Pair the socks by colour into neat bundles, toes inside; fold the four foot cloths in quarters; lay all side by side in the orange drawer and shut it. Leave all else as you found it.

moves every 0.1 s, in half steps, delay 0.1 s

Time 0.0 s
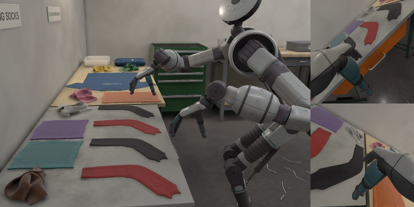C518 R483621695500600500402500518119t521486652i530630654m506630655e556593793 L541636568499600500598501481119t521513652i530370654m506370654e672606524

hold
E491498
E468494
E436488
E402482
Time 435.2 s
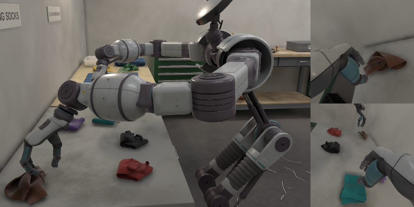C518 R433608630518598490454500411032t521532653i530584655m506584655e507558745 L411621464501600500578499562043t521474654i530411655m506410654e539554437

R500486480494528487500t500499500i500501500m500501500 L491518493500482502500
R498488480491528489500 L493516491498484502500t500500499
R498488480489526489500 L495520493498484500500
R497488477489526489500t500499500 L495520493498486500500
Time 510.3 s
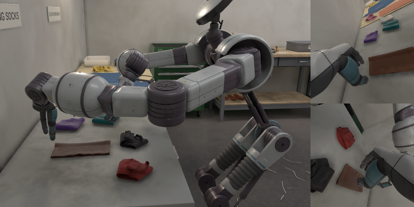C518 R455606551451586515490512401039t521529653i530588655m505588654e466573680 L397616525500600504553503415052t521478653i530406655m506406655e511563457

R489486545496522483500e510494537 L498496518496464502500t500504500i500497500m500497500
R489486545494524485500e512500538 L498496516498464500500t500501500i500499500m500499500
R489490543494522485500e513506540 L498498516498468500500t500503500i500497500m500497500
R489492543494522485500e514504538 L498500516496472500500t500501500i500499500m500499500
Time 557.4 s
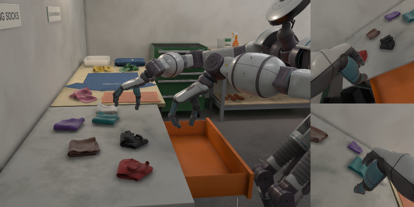C518 R461621631483599500402483504090t521502654i530612655m506613654e567573723 L531604523500600500598500519034t521469653i530415654m506415655e636551443

R467512508499500496500t500504500i500496500m500495500
R467512508501502494500t500504500i500496500m499495500
R467512506501502494500t500505500i500496500m499495500e486494480
R467512508501502496500i500496500m500495500
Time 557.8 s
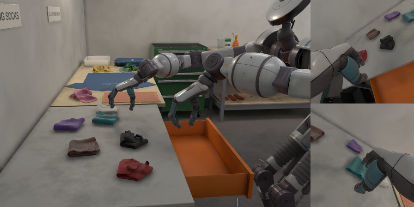C518 R454624633487599500401487505080t521507653i530608655m506607654e564573719 L531604523500600500598500519034t521469653i530415654m506415655e636551443

R467510508499500496500t500504500i500496500m500495500
R471508506499500496500t500505500i500496500
R481506506t500505500i500496500
Rt500503500i500498500m500499500
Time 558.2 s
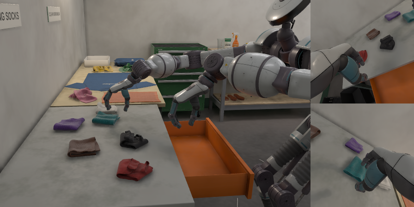C518 R448626635491600500401491505070t521513653i530603655m506602654e562573716 L531604523500600500598500519034t521469653i530415654m506415655e636551443

Rt500507500i500495500m500497500
Rt500499500i499500500m500499500
Rt500499500i500499500
Rt500498500i500501500m500501500
R496510497500502500500
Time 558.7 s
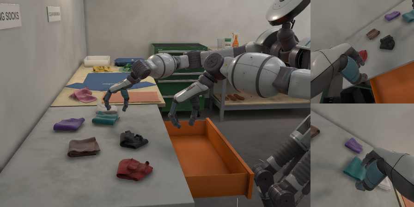C518 R448626635490600500401490505066t521514653i530601655m506601655e562573716 L531604523500600500598500519034t521469653i530415654m506415655e636551443

R488528496500504500500
R484542496500504500500
R486542496500504500500e494512483
R490536499
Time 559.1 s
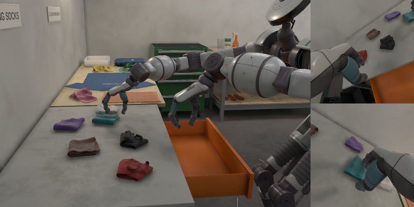C518 R446633634490600500401490507066t521514653i530601655m506601655e561576712 L531604523500600500598500519034t521469653i530415654m506415655e636551443

R496526499500502500500
R500524500
R500520500
R500518500
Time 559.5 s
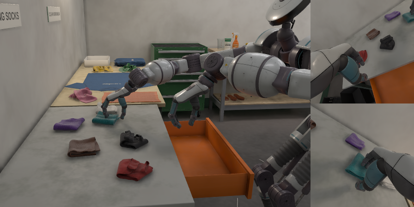C518 R445638634491600500401491509066t521514653i530601655m506601655e561578711 L531604523500600500598500519034t521469653i530415654m506415655e636551443

R500514500
R500510500
hold
Rm500501500
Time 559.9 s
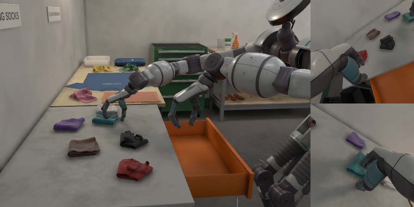C518 R445640634490600500401490509066t521514653i530601655m506601654e561579711 L531604523500600500598500519034t521469653i530415654m506415655e636551443

hold
hold
R510504501500498498500
R520504501
R526504499500496500500
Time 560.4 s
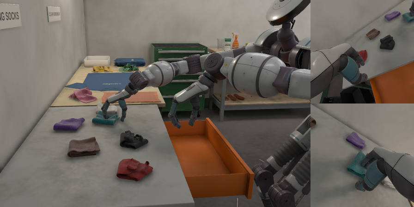C518 R446640634490600500401490508067t521514653i530602655m506602654e562580712 L531604523500600500598500519034t521469653i530415654m506415655e636551443

R529502498500496500500
R533502498500494498500e509496521
R534504498e511494524
R537504497500494498500i500499499m501499500
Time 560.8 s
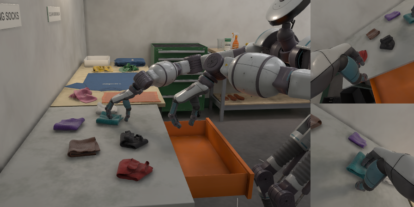C518 R453640633490599500401490505068t521514653i530602655m506602654e565579717 L531604523500600500598500519034t521469653i530415654m506415655e636551443

R539502495500494498500
R543502498498494498500m501498501
R545502496498494498500m500498501
R547504494500494498500
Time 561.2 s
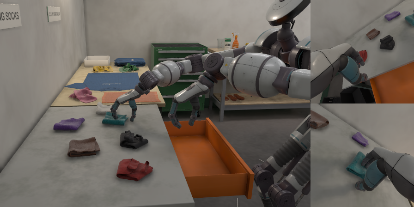C518 R461640633489599500401489501067t521514653i530602654m507602655e568580723 L531604523500600500598500519034t521469653i530415654m506415655e636551442

R549504492500494498500i500498501e515496522
R553502493500494498500e515492524
R555502493500492498500
R558504491499492496500m499499499
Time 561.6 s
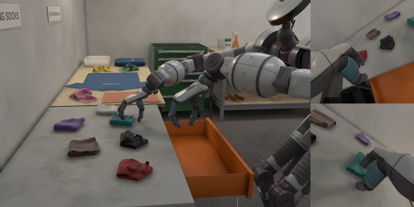C518 R472640631489599500401489496067t521514653i530601655m506601655e572579728 L531604523500600500598500519034t521469653i530415654m506415655e636551443

R560502492499492496500
R564504490500492498500
R566504490500492498500e519498525
R568502491500492498500e519494525
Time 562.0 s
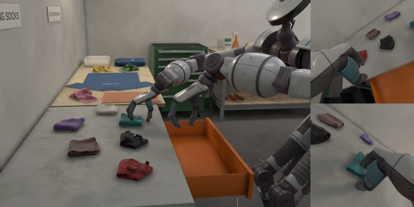C518 R485641629489599499401489490066t521514653i530601655m505601654e576580733 L531604523500600500598500519034t521469653i530415654m506415655e636551443

R566502490500492498500e517496522
R543502494
Rm501500500
hold
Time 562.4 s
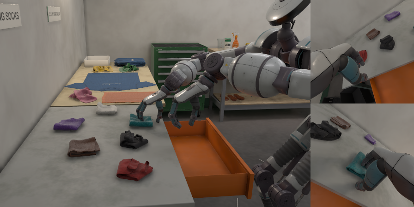C518 R496640628489599498402489486066t521514653i530601655m505601654e579580737 L531604523500600500598500519034t521469653i530415654m506415655e636551442

hold
R516502500i500500499m500501501
R532502502
R538502505500502498500
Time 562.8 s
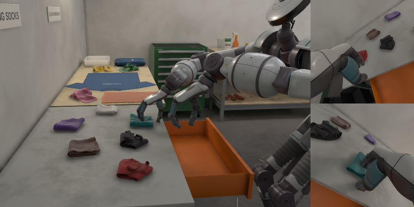C518 R498641628490599498401490486067t521514653i530601654m506602655e580580738 L531604523500600500598500519034t521469653i530415654m506415655e636551443

R536502505i500499500
R530502504i500499501
R526502503m500499500
R522502503500502498500
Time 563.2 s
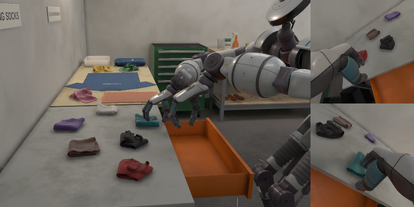C518 R504640629490599498401490487067t521514653i530602655m506602655e582580740 L531604523500600500598500519034t521469653i530415654m506415655e636551442

R518504500
R514506500500500502500
R512508502499500508500
R510510501498500516500t500501500m500498500e515508510
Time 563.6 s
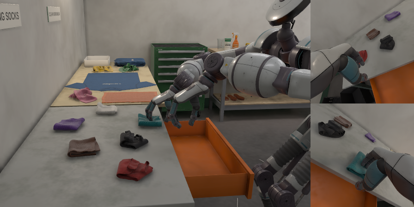C518 R508641629488599498401488488067t521514653i530602655m506602655e584581742 L531604523500600500598500519034t521469653i530415654m506415655e636551443

R510512501497500522500i500498500e519512513
R510514501497500524500t500504500
R510516503497500526500t500501500i500499500
R510514501497500526500t500502500i500498500
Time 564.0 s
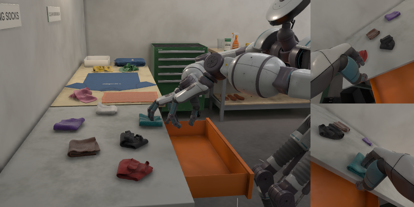C518 R509642629472596496405472488065t522516653i530601655m506601655e588585744 L531604523500600500598500519034t521469653i530415654m506415655e636551443

R510512501497500524500t500505499i500496499m500497499
R510510501497500520500t500501500i500497500
R510508501498500516500t500503500i500498500
R508506501498500514500t500500501i500499500m500499500
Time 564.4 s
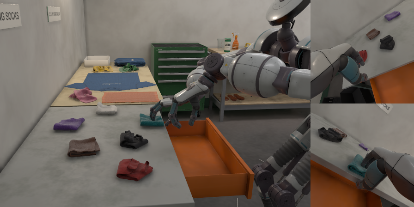C518 R510644630457590494411456489060t522519653i530599655m506600654e593590746 L531604523500600500598500519034t521469653i530415654m506415655e636551443

R508506501498500512500t500503500i500495500m500496500
R510504501498500512500t500503500e508508503
R510504501498500512500t500504500i500495500m500495500
R510502501498500512500t500504500i500495500m500495500
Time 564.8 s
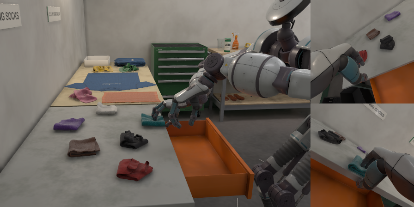C518 R512645630449585493415448490055t522522653i530596655m506597654e595592746 L531604523500600500598500519034t521469653i530415654m506415655e636551443

R510504501498500512500i500495500
R510504501498500514500t499503500i500495500m500495500
R510504501498500514500t499503500i500494500m500495500
R508504501500500514500t500504500i500494500m500495500
